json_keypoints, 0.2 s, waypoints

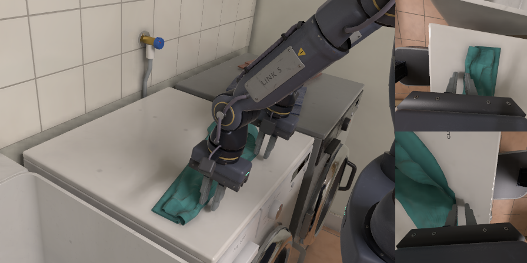R 414 -4 25, 11 0 -99, -99 0 -11, 17. L 425 259 27, 11 0 -99, 99 0 11, 17. Base. Camera 174 824 525, 41 -78 -48, -86 -51 10
{"right": {"points": [400.3, -3.7, 144.7, 432.0, -3.9, 27.5, 395.5, -4.0, 23.4]}, "left": {"points": [411.5, 259.1, 146.5, 443.4, 259.2, 29.4, 407.0, 259.1, 25.2]}, "base": [0.0, 0.0, 0.000]}

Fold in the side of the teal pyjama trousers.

{"right": {"points": [397.7, -8.3, 163.4, 426.9, -8.6, 45.6, 390.4, -8.8, 42.2]}, "left": {"points": [405.6, 263.0, 164.0, 435.1, 262.9, 46.2, 398.6, 262.8, 42.8]}, "base": [-0.1, 0.0, 0.000]}
